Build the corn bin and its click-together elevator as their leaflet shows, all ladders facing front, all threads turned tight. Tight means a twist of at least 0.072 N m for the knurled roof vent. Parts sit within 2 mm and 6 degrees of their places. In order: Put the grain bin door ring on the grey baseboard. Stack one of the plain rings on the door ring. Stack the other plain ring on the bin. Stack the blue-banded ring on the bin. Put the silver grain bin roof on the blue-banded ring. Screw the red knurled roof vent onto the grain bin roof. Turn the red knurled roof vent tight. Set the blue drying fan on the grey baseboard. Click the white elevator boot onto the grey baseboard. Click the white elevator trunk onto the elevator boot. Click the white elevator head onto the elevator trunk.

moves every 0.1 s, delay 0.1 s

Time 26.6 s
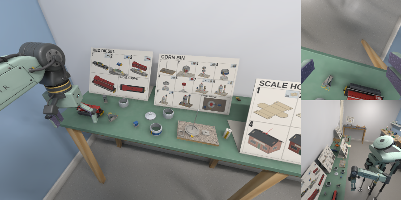C537 R431587329500600500400500493120e416546243 E496537

hold
E491500
E467499
E433498
E399497
E376496
E367496
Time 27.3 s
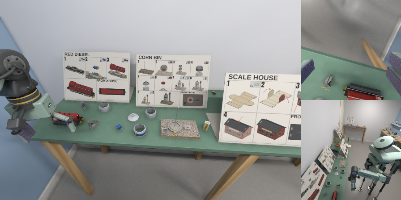C537 R410587312500600500404500471120e415546224 E484537

E374497
E396497
E432498
hold
hold
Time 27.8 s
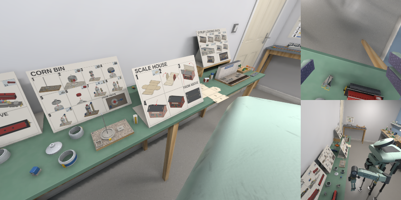C536 R378588242500600500440500420120e434546174 E447536

hold
hold
hold
hold
R494500513498491501460e485504510
R488501527496481501500e474500522
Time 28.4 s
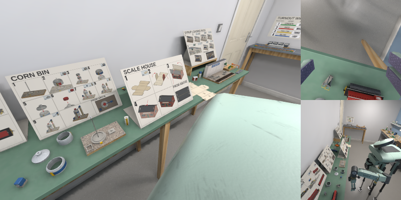C536 R378587239500600500443500418120e435546172 E446535

R483502540495474502500e466497534
R480502546494468503500e463494544
R479502550493466504500
R479502550493465506500
R479502550494465507500
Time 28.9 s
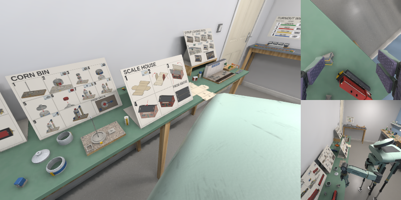C536 R367589264498599487499487401083e416542197 E446535

R478502550494465508500e480488559
R478503549495467509500e483491560
R479504549495467510500e486496561
R479506549495466511500e487503565
R479510548495467511500e490509566
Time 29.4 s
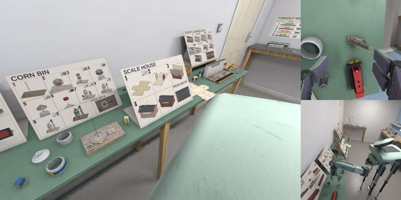C536 R355590290496596474560481422080e406540230 E446535

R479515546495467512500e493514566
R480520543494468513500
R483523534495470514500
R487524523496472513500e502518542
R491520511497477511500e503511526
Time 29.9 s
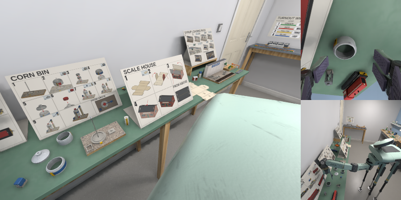C536 R347599308495593463593491465080e404548257 E446535

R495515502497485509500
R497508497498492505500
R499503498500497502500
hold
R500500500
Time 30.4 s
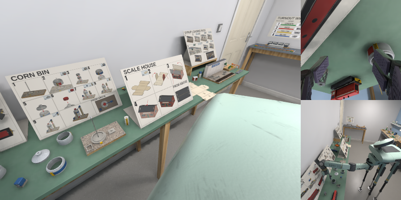C536 R345604310493591458599500484080e405551264 E446535

R501498499500501500500
R508491497500503500500
R517482495500506499500
R524479493500509499500
R527483492500510499500
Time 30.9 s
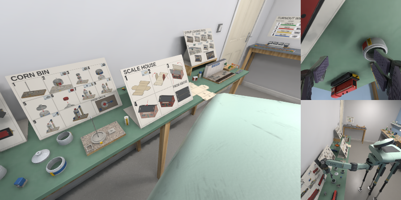C536 R351598308490591459597500476080e405545257 E446535

R529497492500510500500e505479471
R528512492500510500500e501490472
R521518493500509499500e495504477
R513517494500507499500e494508483
R505510497500504500500
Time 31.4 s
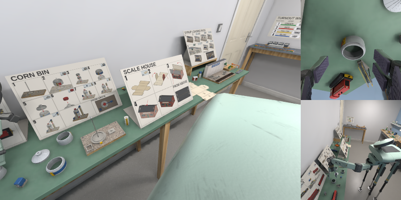C536 R363603304483591461592500460080e405541243 E446535

R502504499
R501500501500500499500
R500500500
R500502499
R498511496
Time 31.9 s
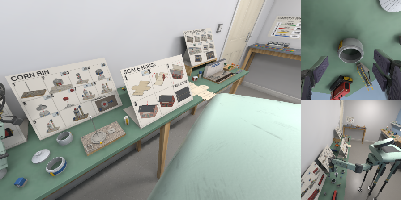C536 R364604304483591462591500459080e405541243 E446535

R496520493
R495523491
R495520491
R497512494
R499505498
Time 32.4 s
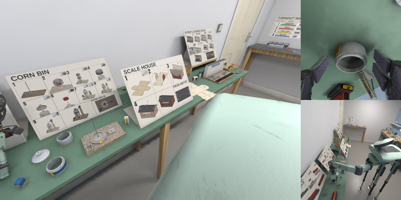C536 R362613300483591461591500459080e403545240 E446535

hold
R500500500500500500475
hold
hold
hold
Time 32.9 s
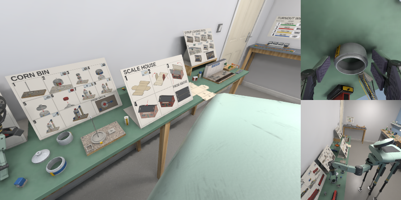C536 R362613300483591462591500459071e403546239 E446535

hold
hold
hold
hold
R501488503500502499500
R503475505501505498500e505488503
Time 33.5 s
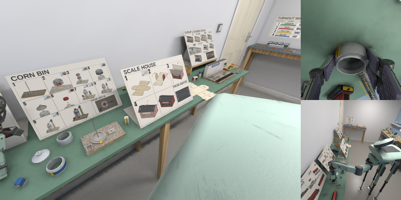C536 R362613300483591462591500458057e403545239 E446535

R507471507502514493500e506487497
R511473508503525489500e504492490
R517475510504530487500e498504486
R524474512504531488500e497506487
R529473514505532489500e499502490
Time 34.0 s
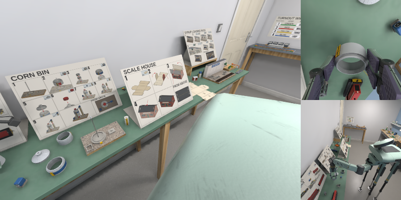C536 R366600304485594471573491432057e404543236 E446535

R531475515505531490500e502498492
R534477516505531491500e502498494
R536479517505532492500e500500496
R539481518506533493500e499502498
R540483518506532494500e498504500
